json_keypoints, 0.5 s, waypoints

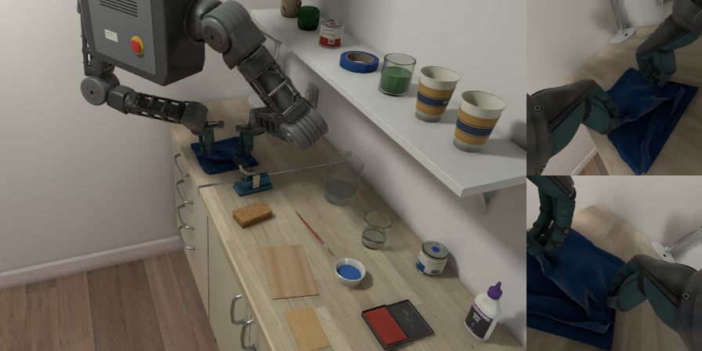R 338 -94 19, -2 2 -100, 57 82 0, 11, tips 15 34 124, 21 60 125, 4 60 125, -13 61 121. L 216 -25 49, 6 -9 -99, -80 -59 1, 0, tips 15 -42 122, 21 -55 125, 4 -55 124, -13 -52 121. Base. Camera -846 -1006 958, 67 47 -57, 60 -80 6
{"right": {"points": [341.2, -96.2, 139.4, 329.5, -106.9, 19.4, 347.3, -81.6, 19.4], "thumb": [15.3, 34.1, 124.4], "index": [20.8, 60.2, 125.3], "middle": [4.0, 59.9, 125.3], "ring": [-12.7, 60.7, 121.4]}, "left": {"points": [209.4, -13.8, 168.0, 208.3, -30.6, 48.8, 224.4, -18.7, 48.7], "thumb": [14.7, -42.1, 122.4], "index": [20.7, -55.5, 124.6], "middle": [4.2, -54.7, 124.1], "ring": [-12.6, -51.8, 121.5]}, "base": [0.0, 0.0, 0.000]}

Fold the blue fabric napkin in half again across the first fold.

{"right": {"points": [341.1, -96.6, 138.2, 329.2, -107.7, 18.3, 347.6, -81.5, 18.3], "thumb": [15.3, 33.1, 124.4], "index": [20.8, 60.0, 125.9], "middle": [3.9, 60.5, 125.5], "ring": [-12.7, 61.4, 121.4]}, "left": {"points": [201.1, -21.4, 155.6, 200.0, -38.2, 36.4, 216.0, -26.3, 36.2], "thumb": [15.8, -47.7, 120.6], "index": [21.0, -51.0, 123.3], "middle": [4.2, -54.5, 123.4], "ring": [-12.6, -51.7, 121.5]}}
